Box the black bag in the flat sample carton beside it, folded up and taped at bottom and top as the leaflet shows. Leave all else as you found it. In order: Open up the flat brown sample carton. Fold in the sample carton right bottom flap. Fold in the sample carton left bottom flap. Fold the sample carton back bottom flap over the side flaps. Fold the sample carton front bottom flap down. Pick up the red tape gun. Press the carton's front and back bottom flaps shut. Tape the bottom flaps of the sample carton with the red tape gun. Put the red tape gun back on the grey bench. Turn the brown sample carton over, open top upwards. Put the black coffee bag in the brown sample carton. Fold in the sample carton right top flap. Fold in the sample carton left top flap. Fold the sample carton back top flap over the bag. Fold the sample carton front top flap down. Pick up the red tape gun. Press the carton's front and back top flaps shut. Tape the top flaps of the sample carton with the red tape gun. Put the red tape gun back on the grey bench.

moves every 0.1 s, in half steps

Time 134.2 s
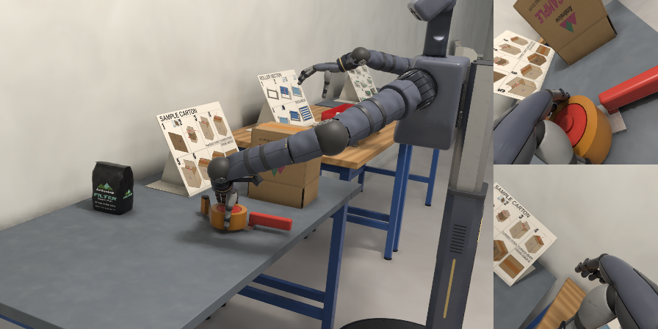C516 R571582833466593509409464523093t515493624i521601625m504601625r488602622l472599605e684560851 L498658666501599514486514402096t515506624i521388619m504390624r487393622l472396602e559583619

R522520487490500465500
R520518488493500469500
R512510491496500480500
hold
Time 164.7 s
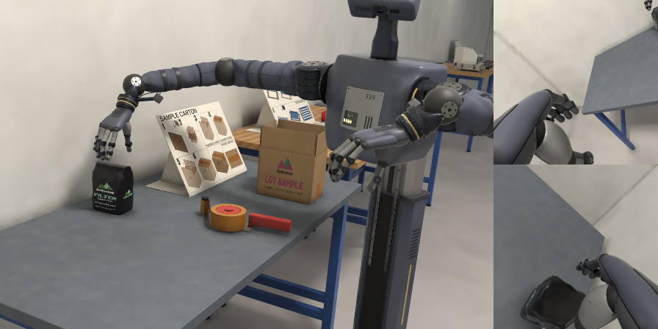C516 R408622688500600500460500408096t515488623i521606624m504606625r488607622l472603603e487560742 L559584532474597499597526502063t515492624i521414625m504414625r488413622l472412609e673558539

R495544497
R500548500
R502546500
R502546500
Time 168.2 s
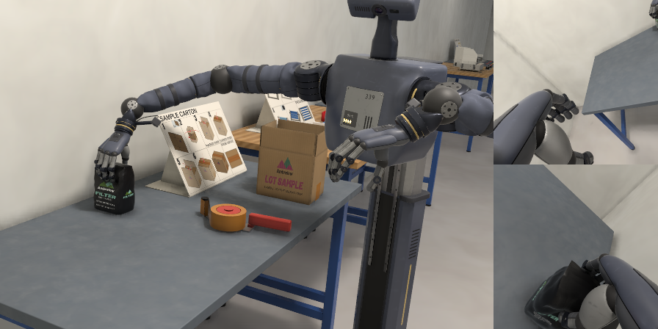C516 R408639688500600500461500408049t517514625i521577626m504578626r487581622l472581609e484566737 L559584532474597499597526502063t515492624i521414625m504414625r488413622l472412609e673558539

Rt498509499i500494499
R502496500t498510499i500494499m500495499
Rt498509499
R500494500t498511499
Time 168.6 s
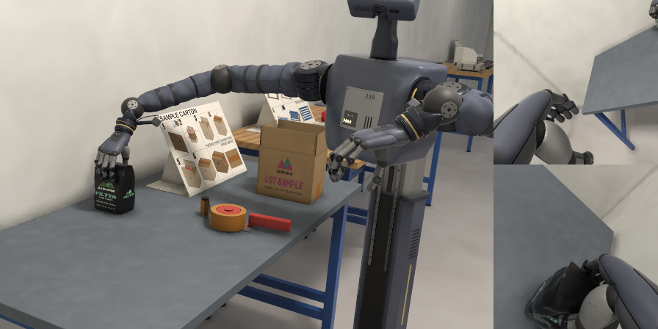C516 R408639688500600500461500408052t517511625i521578626m504578626r487581622l472581609e484565737 L559584532474597499597526502063t515492624i521414625m504414625r488413622l472412609e673558539

R500474500t499515498i500492499
R504448499t499520498i500490499m501493498
R511420496t499521497
R519396492t499519498
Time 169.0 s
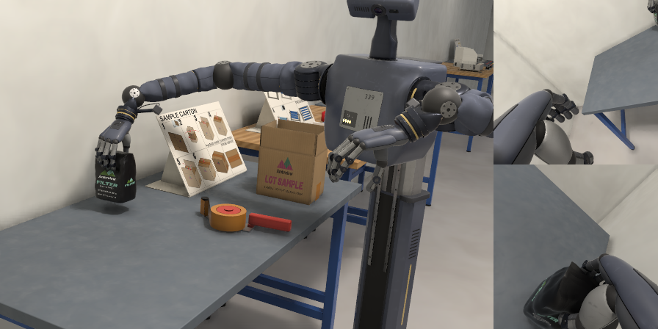C516 R409627687500600500461500408050t516513625i521577626m504578626r487581622l472581609e486562740 L559584532474597499597526502063t515492624i521414625m504414625r488413622l472412609e673558539

R523386491t499516498i500491499
R524390489t499513499i500493499m500495499
R527398482t499512499i500494499
R531406473500502500500t499510499m500496499
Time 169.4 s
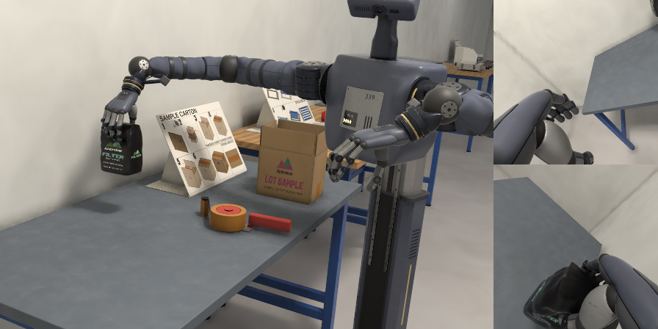C516 R415604684500600500461500408051t516512625i521578626m504578626r487581622l472581609e490558745 L559584532474597499597526502063t515492624i521414625m504414625r488413622l472412609e673558539

R542420456500506500500t499512499m500495499
R554434437500508500500t499517498i500491499m500494499
R560440428500508500500t500521497i500490498m500493498
R560442428500508500500
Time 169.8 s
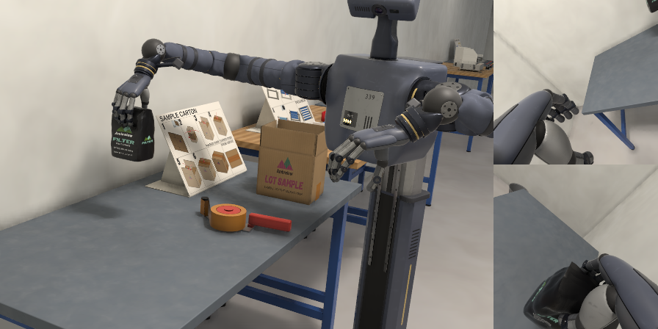C516 R426590670499600500455500411050t516512625i521577625m504578626r487581622l472581609e491556747 L559584532474597499597526502063t515492624i521414625m504414625r488413622l472412609e673558539

R558442428500510500500t500519498i500491499
R558442428500510498500t499515499i500492500m500495499e485488479
R560442428500508498500t499513499i500494500e482486473
R560442428500508500500t499511499m500496499e476484464
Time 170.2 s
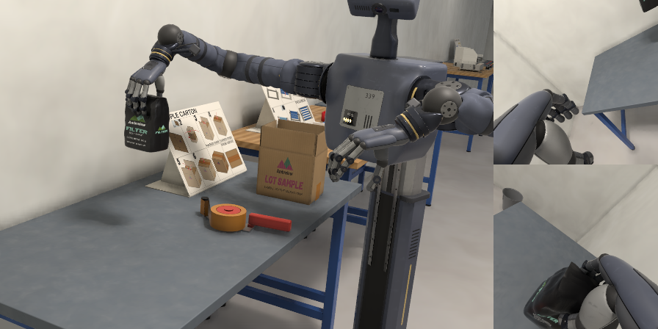C516 R439578654500600500449500414051t516512625i521578626m504578626r487581622l472581609e488554743 L559584532474597499597526502063t515492624i521414625m504414625r488413622l472412609e673558539

R562448427500508500500t499511499i500494499e473486459
R566454428500508500500t499512499e475482458
R573468429500510500500t499515499i500493499m500495499
R577480430500510500500t499518498i500491499m500494499
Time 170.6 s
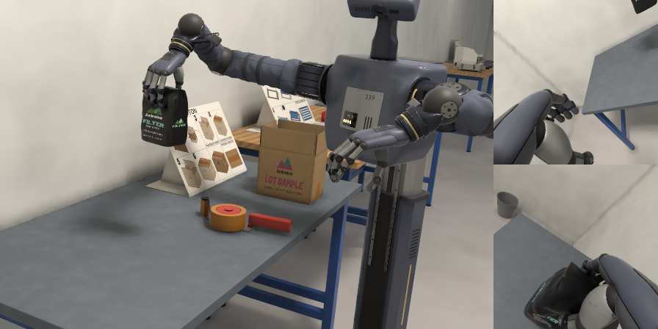C516 R454570638499600500443499418052t516511625i521578626m504578626r487581622l472581609e482550734 L559584531474597499597526502063t515492624i521414625m504414625r488413622l472412609e673558539

R579486430500508500500t500521497i500490498m500493498
R581486429500508500500
R581486429500510500500t499518498i500491499
R581486429500510500500t499514499i500493500m500495499
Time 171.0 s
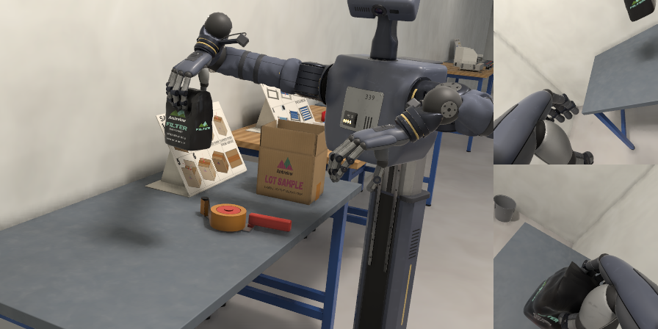C516 R471567622499600500437499422050t516513625i521577626m504578626r487581622l472581609e476546720 L559584531474597499597526502063t515492624i521414625m504414625r488413622l472412609e673558539

R581486429500508500500t499512499i500494500e482466416
R581486429500508500500t499511499m500496499e488462406
R579484430500510500500e494462399
R579486430502508500500t499513499e502464395
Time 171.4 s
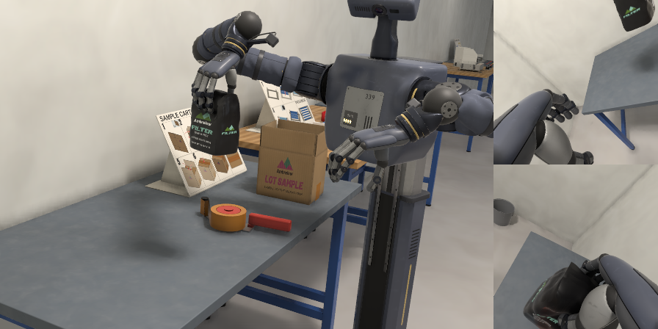C516 R489565606499600500432500426052t516511625i521578626m505578626r487581622l472581609e473539699 L559584532474597499597526502063t515492624i521414625m504414625r488413622l472412609e673558539

R579486430500508500500t499516499i500492499m500494499e512462393
R577486432500508500500t499517498i500491498
R550490458500506500500
R518494488
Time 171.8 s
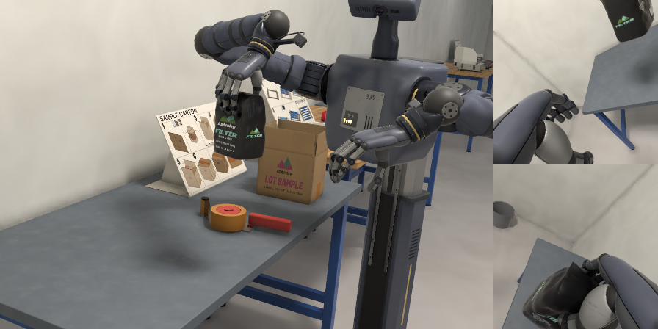C516 R502563594500600500429500430050t516512625i521577625m505578626r487581622l472581609e476532679 L559584531474597500597526502063t515492624i521414625m504414625r488413622l472412609e673558539

Ri500492499
Rt499515498
Rt499514498i500493499
Rm499495498
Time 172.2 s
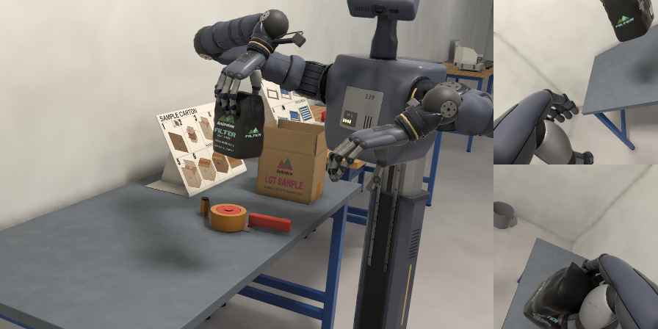C516 R501563595500600500429500430051t516512625i521577625m505578626r487581622l472581609e476532679 L559584532474597499597526502063t515492624i521414625m504414625r488413622l472412609e673558539

R503498497
R502500500i500492499
R500500502t499516498
Rt499518498i500491499m500494499
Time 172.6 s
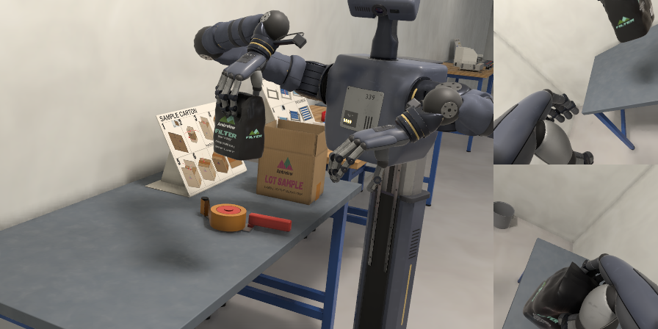C516 R502564595500600500429500430051t516512625i521577625m504578626r487581622l472581609e476533679 L559584531474597499597526502063t515492624i521414625m504414625r488413622l472412609e673558539

hold
hold
Rt499516498
Rt499515498i500492499
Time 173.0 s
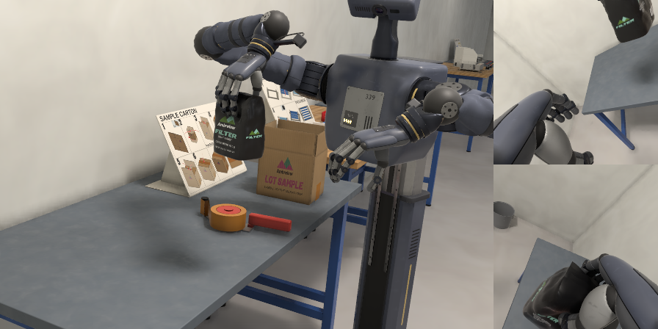C516 R502564594500600500429500430050t516512625i521577625m504578626r487581622l472581609e476533679 L559584531474597499597526502063t515492624i521414625m504414625r488413622l472412609e673558539

Rt499513499m500495499 B497500495
Ri500493500 B491500486
Rt499513499 B483500475
R504494507t499516498i500492499 B476501465
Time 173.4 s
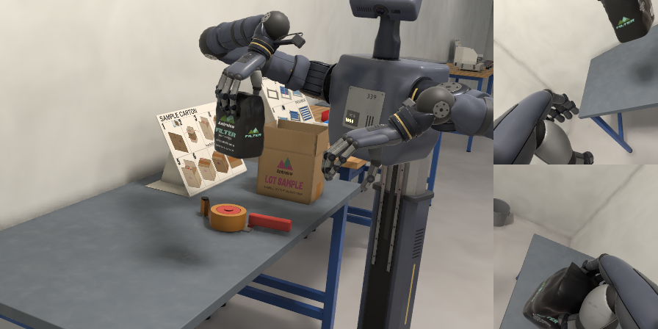C516 R502564603500600500425500434052t516511625i521578626m504578626r487581622l472581609e480533686 L556585537474597501597526497063t515492624i521414625m504414625r488413622l472412609e671558539

R504494509t500517498i500491498m500494498 L504496507 B469501456
L501496506 B464502448
Rt499516498i500492499 L501498504 B459502440
R503494503t499516498 B454503434
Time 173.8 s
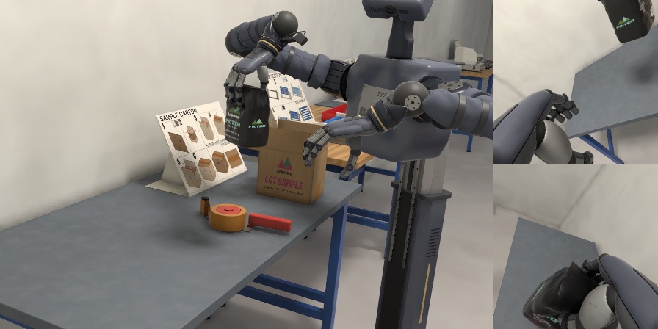C516 R507564632500600500415500447051t516512625i521577625m504578626r487581622l472581609e497533715 L548584558475597505595526481063t515492624i521414625m504414625r488413622l472412609e662558539

Rt499518498i500491499 B450503430
B448504426
Rt499517498 B447504423
R502496500t499516498i500492499 B446504423
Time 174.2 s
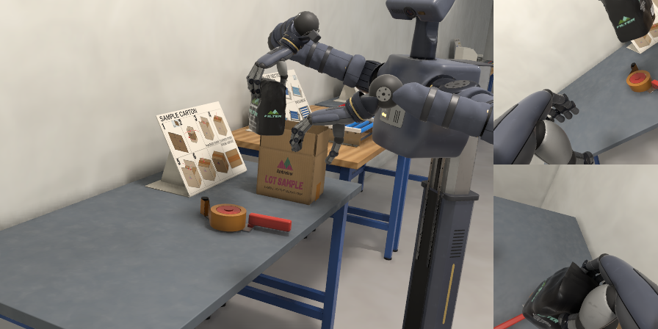C516 R522564670500600500405500469050t516512625i521577626m504578626r487581622l472581609e531533752 L545584587477597511587526459063t515492624i521414625m504414625r488413622l472412609e651558542

Rt499515498 L500500498 B446504425
B448504426
Rm500495499 B450504429
B453503434
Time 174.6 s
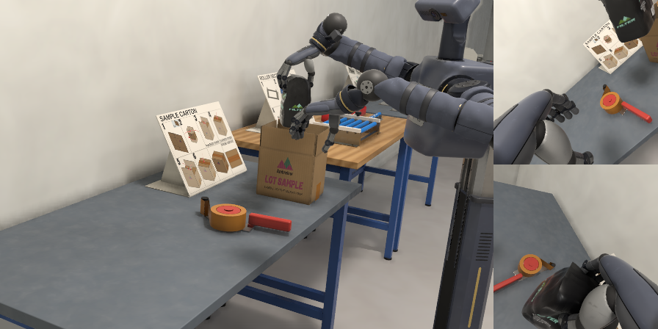C516 R545564701500600500400500491051t516512625i521578626m504578626r487581622l472581609e573533780 L548584616480597516576526440063t515492624i521414625m504414625r488413622l472412609e641558548

Rt500517498i500491499m500494499 B458503440
Rt500518498 B463502447
R497498497 L499502496 B468502456
B474501464
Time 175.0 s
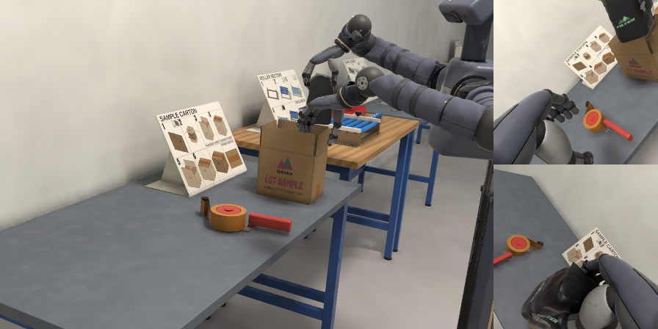C516 R564564719500600500400500507051t516512625i521577626m504578626r487581622l472581609e607533793 L555584635482597519565526429063t515492624i521414625m504414625r488413622l472412609e635558553

Rt499517498 B481501474
R497498497t499516498i500492499m500495499 B489501484
Rt499515498 L497502497 B497501492
B506501488
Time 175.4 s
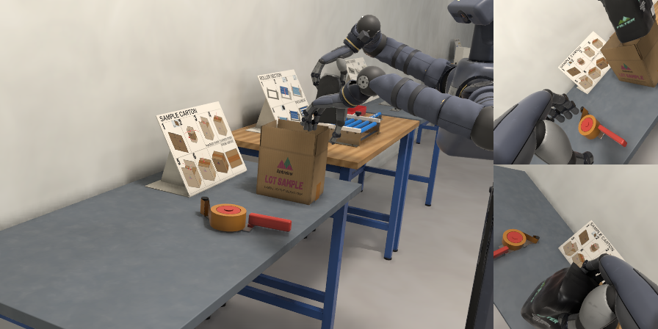C516 R570564723500600500401500511051t516512625i521578626m504578626r487581622l472581609e618533796 L557584639483597520562526426063t515492624i521414625m504414625r488413622l472412609e634558555

Rt499514499 B516500473
Rt499517498i500491499m500494499 B527500454
R496500509 L496500509 B535499440
Rt500519498i500490499l500499500 B539498432
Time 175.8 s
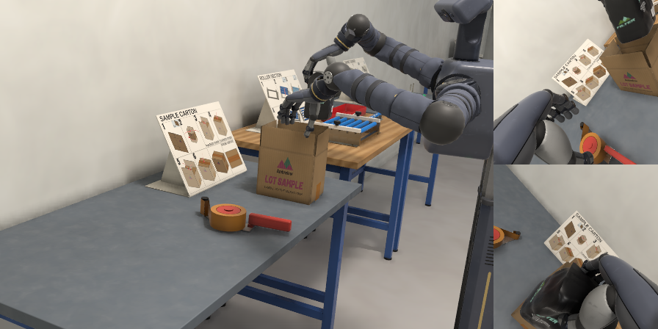C516 R563564741500600500403500524051t516511625i521577626m504578626r487581622l472581609e620533805 L539584659486597522552526419063t515492624i521414625m504414625r488413622l472412609e610558564

L497500507 B540498431
Ri500491499 B537498438
Rt499516498 B531498448
Rt499514499i500492499m500495499 B521499462
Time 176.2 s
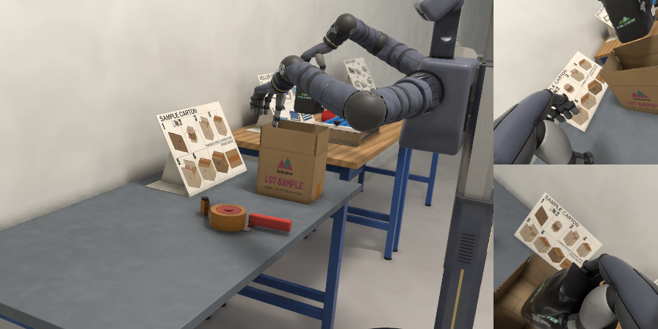C516 R559564765500600500408500540051t516512625i521577626m504578626r487581622l472581609e627533819 L521584689490597524538525411063t515492624i521414625m504414625r488413622l472412609e573558584

Rt499512499i500494499 B510499481
Rt499512499 L507496492
R506492490t500516498i500492499l501499500
Rt500520497i500489498m500493498l501498500
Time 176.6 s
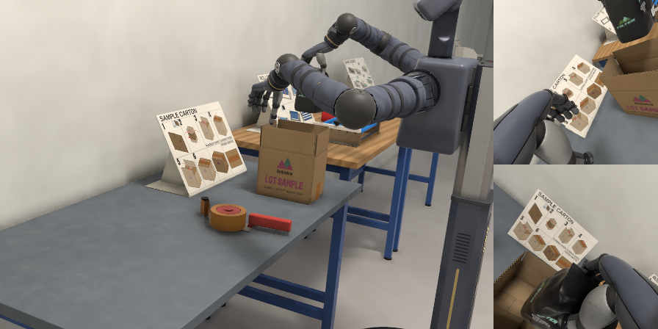C516 R560564767500600500409500542052t516511625i521578626m504578626r487581622l472581609e629533821 L521584691490597524536526410063t515492624i521414625m504414625r488413622l472412609e567558588

Rt500523496i500488498r500498500
Rt500522497 L498502502
Rt499518498i500491499
Rt499514498i500492499m500495499
